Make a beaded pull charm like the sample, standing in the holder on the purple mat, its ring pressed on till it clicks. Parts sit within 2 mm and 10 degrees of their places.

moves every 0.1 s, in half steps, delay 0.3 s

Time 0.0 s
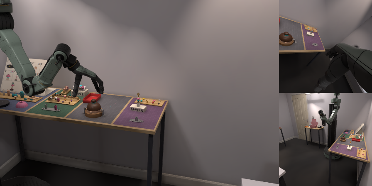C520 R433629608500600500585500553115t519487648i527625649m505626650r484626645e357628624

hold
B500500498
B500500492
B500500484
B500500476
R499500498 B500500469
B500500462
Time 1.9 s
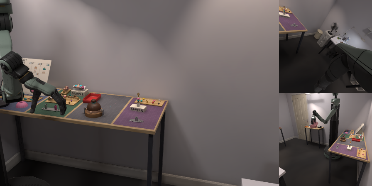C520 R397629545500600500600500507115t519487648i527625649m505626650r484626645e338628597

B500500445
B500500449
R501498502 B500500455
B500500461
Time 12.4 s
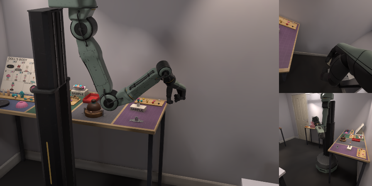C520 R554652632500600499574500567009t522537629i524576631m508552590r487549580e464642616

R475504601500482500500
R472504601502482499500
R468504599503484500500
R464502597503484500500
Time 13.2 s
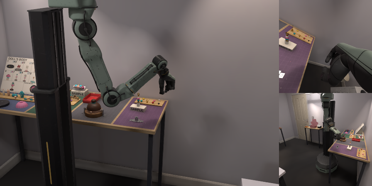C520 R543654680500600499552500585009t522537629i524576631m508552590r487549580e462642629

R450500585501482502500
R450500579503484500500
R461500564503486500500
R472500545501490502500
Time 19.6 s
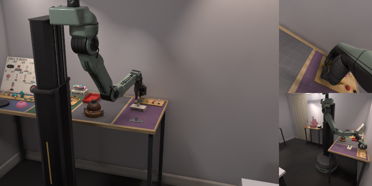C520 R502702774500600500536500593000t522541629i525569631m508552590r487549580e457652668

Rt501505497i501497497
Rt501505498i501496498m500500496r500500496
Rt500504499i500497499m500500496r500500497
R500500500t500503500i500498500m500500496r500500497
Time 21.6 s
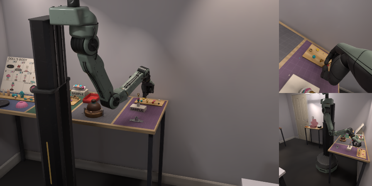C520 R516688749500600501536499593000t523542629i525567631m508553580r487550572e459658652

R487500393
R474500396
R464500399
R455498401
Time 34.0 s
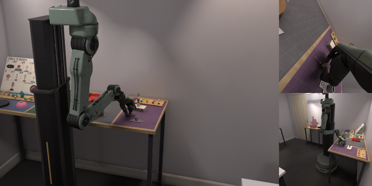C520 R488703699539591490526499597008t522537629i523576631m508552589r487548580e422666601

R500516500i501495500
R500510500i501495500
Ri500496500
R498508497t500502500i500495500
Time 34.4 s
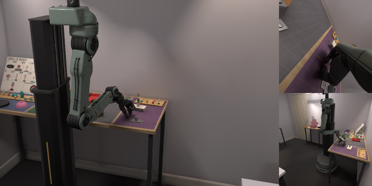C520 R489706700544589489525500597005t522539628i524573631m508552589r487548580e422665600

Rt500503500
Rt500504500i501496501
Rt500499500i500500501
Rt500501498i500498499m500500499r500500499
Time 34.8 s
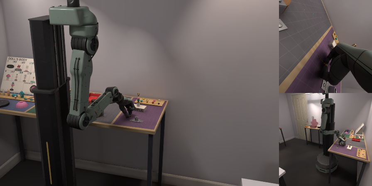C520 R489706700544589490525499597001t522541629i524570630m508552589r487548580e422665599

Rt501503498i501496498m500500497r500500496
Rt501505498i501495498m500500496
Rm500500496r500500496
Rt501505498m500500496r500500497
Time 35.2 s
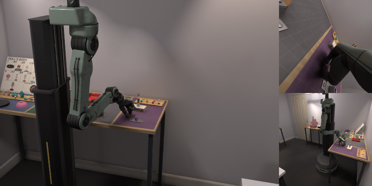C520 R488706700544589490525499597000t522541629i524569630m508552589r487548580e422665599

Rm500500496r500500497
Rm500500496r500500497
R500504497m500500496r500501497
R500488497m500500496r500501497
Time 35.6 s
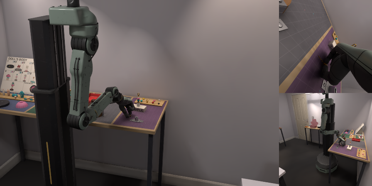C520 R488706700544589490525499597000t522542628i525568630m508552584r487548575e422665599

R500466497
R506446495501500504500m500501497r500501497
R511442491503502508500t500503499i500497499
R515458490509504518500m500501500r499502499
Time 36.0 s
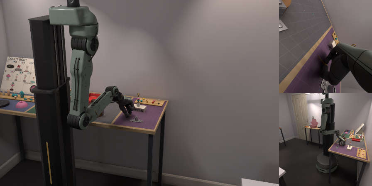C520 R488704700544589489525500597000t522542628i525568630m508552578r487549570e422665600

R519478488512506529500t501504498i501496498m500501500
R523488484515508532500t501505498i501495498r499501500
R525492483515508532500
R525494483516508533500
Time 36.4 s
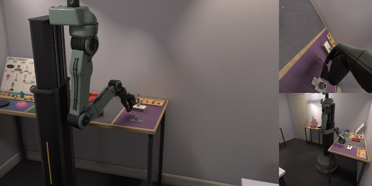C520 R491694698534594493527497596000t522542629i524568630m508553577r486551568e422666603

R525496483516506533500t501507497i501494497r500500499
R526498482515506532500m500500499
R526498482513508533500
R526498482513508533500
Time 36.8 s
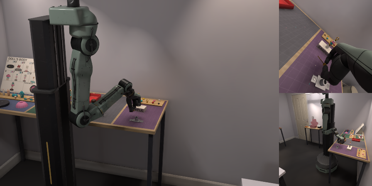C520 R495693695510599504533493594000t522542629i525568631m508554576r486551568e422667610

R525498483515508532500
R524500481516508533500
R525500480516506533500
R526500482515506532500
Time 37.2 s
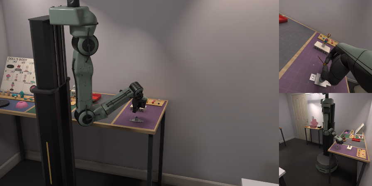C520 R499692691485598515540492591000t522542629i525568631m508554575r486551567e427668616

R525500483513508533500
R524500481513508533500
R524500481515506532500
R524502481515506532500
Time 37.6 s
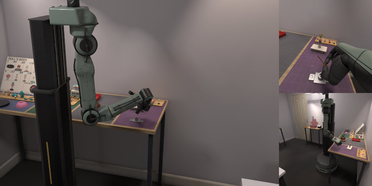C520 R504692688463588528547492588000t522542629i525568631m508554575r486551567e434668620

R524502481515508532500
R520502484515508532500
R519504485515506532500
R517506486513506530500
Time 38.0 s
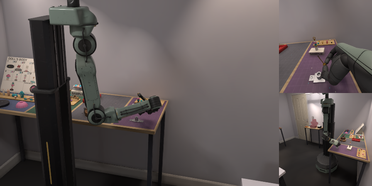C520 R508691684444572540553495585000t522542629i525568631m508554575r486551567e443667621

R514508489511506527500
R513508490509504518500t501505498i501495497
R511510491505502509500t500504499i500496498m500500501
R506512495t500503499i500497498m500500502r501500502
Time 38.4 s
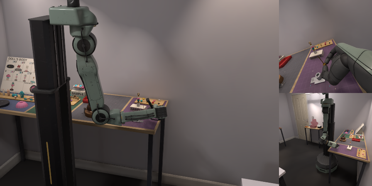C520 R512691682432555549558498582000t522542629i525568631m508554575r486551567e450666620

R503510498m500499504r501499503
R502504499500500500500
Rm500499503r500499502
hold
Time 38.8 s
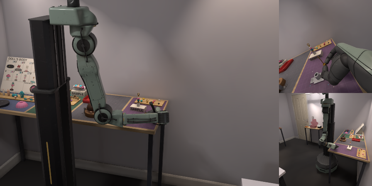C520 R514693680428546553559500581000t522542629i525568630m508554577r486551568e453666620

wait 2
R484502505
R467504510
R457504513
R453502514
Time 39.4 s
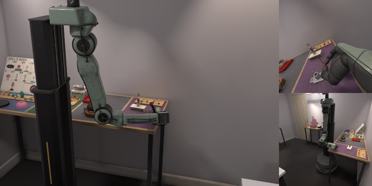C520 R514693680428546553559500581000t522542629i525568630m508553580r487550571e453665620

R454504513501500502500
R460506511
R473508508
R487512503
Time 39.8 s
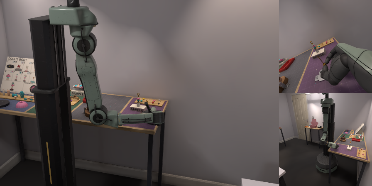C520 R505694682428546553559500581000t522542629i525568630m508553580r487550571e445667620

R496514501
R500516500
R500514500
R500510500
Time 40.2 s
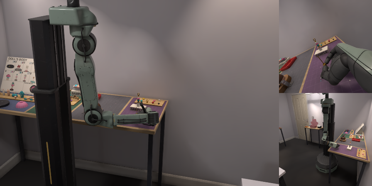C520 R499696684428545553559500581000t522542629i525568630m508553580r487550571e439667620

R500506500
R500504500r500500501
Rt500504498i501496498
Rm500501498r500501499
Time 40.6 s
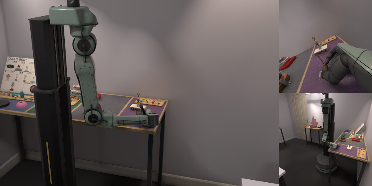C520 R499699684428545553559500581000t522542629i525568630m508553580r487550571e439667620

Rt500504499
Rt500501500i500499500m500500499r500500499
R500502500t500499500i499500500m500499501r500499501
Ri500501500m500499502
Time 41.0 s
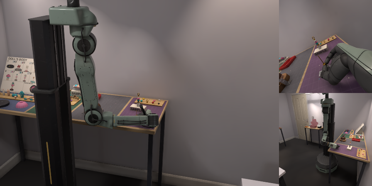C520 R499699684428545553559500581000t523542629i525568630m508553580r487550571e439667620

Rt499498500i500502500
Rt499498500
Rt499495500i499504500
Rt499491501i499507500m500500503r500499502
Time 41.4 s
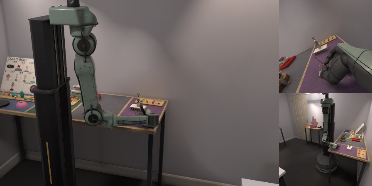C520 R499699684428545553559500581000t524542629i524568630m508553580r487550571e439667620

Rt499489501i499510500m500500506r500500504
Rt498490501i499509500m500500507r500500506
Rt499499500i499504500r500501506
R500500500499500498500m499500503r500500505
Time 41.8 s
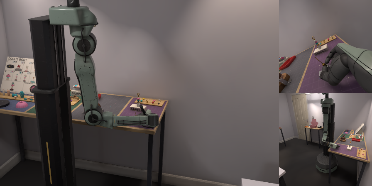C520 R499699684428545553559500580005t524538628i524572630m508552581r487550572e439667620

R500500500496500495500t500504499i500499500r500499505
R498498501493500491500r500499505
R498496501486500483500m500500501r500499502
R497494502481500476500r500500498
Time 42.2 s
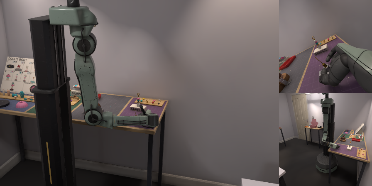C520 R499700684428546553559500580016t522531629i523580630m508552588r487550579e439667620

R497492502480502475500
R497492502481502472500
R497494502479500470500
R497494502478500472500
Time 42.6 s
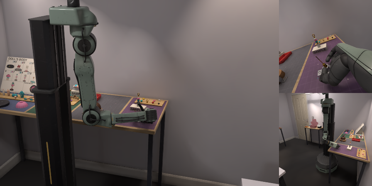C520 R499699684435559548559501580013t522534628i523580630m508552589r487548582e435668619

R497494502479500473500
R498494504479500473500
R497496502478500472500
R497496502479500470500
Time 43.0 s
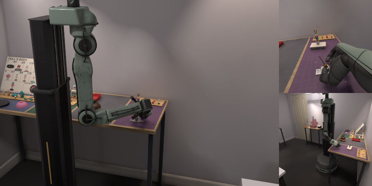C520 R499699684450579537560501580013t522534628i523580630m508552589r487549580e429668618

R497496502481500472500
R497498502479502473500
R497498502478502472500
R497498502479500470500t500501500i500499500
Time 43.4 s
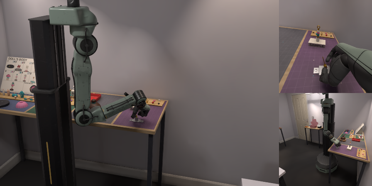C520 R499698684469592523560501580013t522534628i523580630m508552589r487549580e424667616

R495498504481500472500t501500500
R495500504479500473500t500503499i500497499m500500499r500500498
R497500502478500472500t500502500i500497500m500501500r500499500
R497500502478500472500t500501500i500499500r500500499
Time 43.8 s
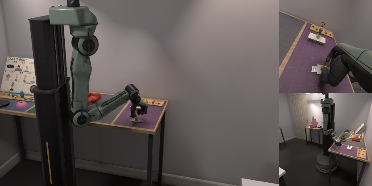C520 R500698684490599507561501579013t522534628i523580630m508552589r487549580e420667612

R495500504479500473500t500499501m500500501r500500501
R497500502481500476500i500499500
R498502501488500481500t500502499i500497499m500500499r500500499
R498502501493500488500t500500499i500499500m500500501r500500501
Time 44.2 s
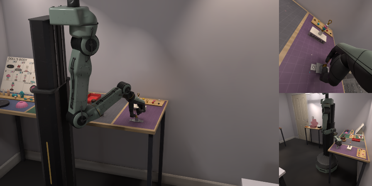C520 R500698684512599490562501579010t522536628i523577630m508553589r487548579e419666607

R498502501495500494500t500503499i500498499m500500499r500500499
R500500500498500497500t500500501i500501501m500500501r500500501
hold
hold
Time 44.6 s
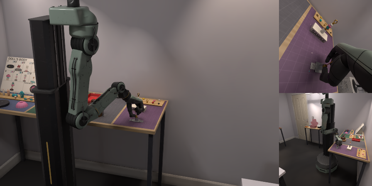C520 R500698684526595480562500579009t522536628i524576630m508552589r487548579e420666603

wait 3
Rt500503500i500496500
Rt500505500i501495500
Ri501495500
Ri501495500
Ri500495500
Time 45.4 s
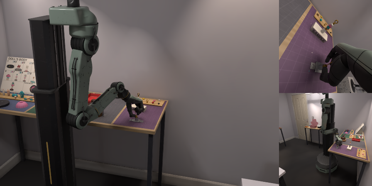C520 R500698684527594479562500579009t522536629i524576631m508552590r487548580e420666603

Rt500501500i500495500
Rt500503500i500495500
Rt500500499i500499499
Rt500502498i500498498m500500498r500500498
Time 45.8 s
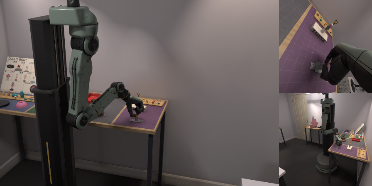C520 R500698684527594479562500579001t522541629i525570631m508552590r487548580e420666603

Rt500503498i501497497m500499496r500500496
R500500500501500502500
R502500499505500506500m500500496r500500496
R503498498509500511500t500502500i500498500m500500496r500500497
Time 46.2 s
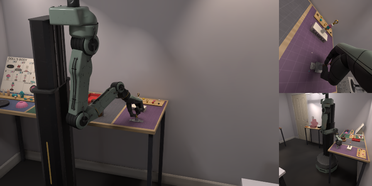C520 R500698684527594479562500579000t522541628i525567631m508552589r487548580e420666603

R503498498512500516500r500501497
R503498498514500517500m500501497
R505500496514500517500
R505500496514500517500t500502499m500501499
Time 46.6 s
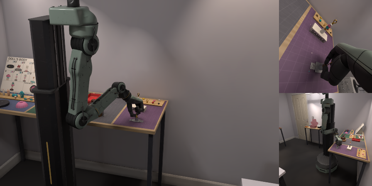C520 R500698684522596483562500579000t522541628i525567630m508552584r487548574e419666604

R505500496514500517500
R505500496512500516500i501497498
R503500498509500511500t501503498r500501499
R502504499505500506500m500500499
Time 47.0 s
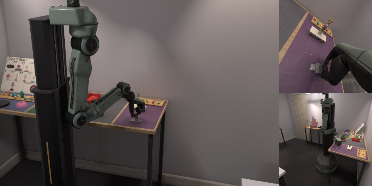C520 R500698684511599492562500579000t522542629i525567631m508553582r487549573e418666607

R500506500t500502499i500498499
R500506500
Rm500500501
hold
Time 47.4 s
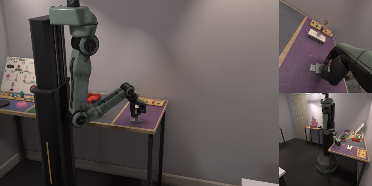C520 R500698684500600500562500579000t523542628i525567631m508553581r487550572e418666609

Rt500503499i500497499m500499500
Rm500500499r500500499
Rt501504499m500500497r500500498
Ri501496498r500501497
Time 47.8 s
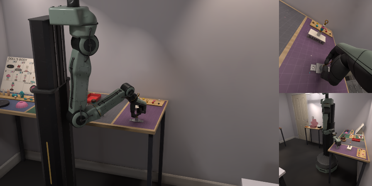C520 R500699684500600500562500579000t522541628i525567630m508553581r487550572e418666609

R500500500m500501497
Rm500501497r500501498
hold
hold
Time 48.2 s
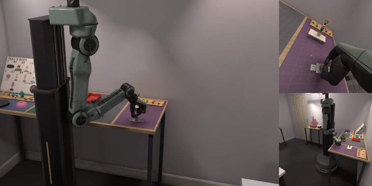C520 R500699684500600500562500579000t522541628i525567631m508553579r487551570e418666609

Rt500503499i500498499
R500502500t500501500i500499500m500500501
Rt500499500i500501500
hold
Rt500498500i500502500
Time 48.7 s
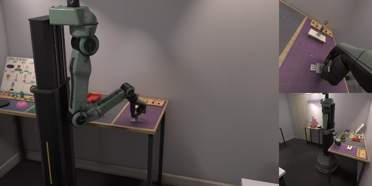C520 R500699684500600500562500579000t522541629i525567631m508554576r487552568e418666609

Rt500498500i500502500
Rt500495500i499504500
Rt500493500i499509500m500499505r500498505
Rt500493501i499510500m500499508r500499506
Rt500497500i499507500m500498509r500499506
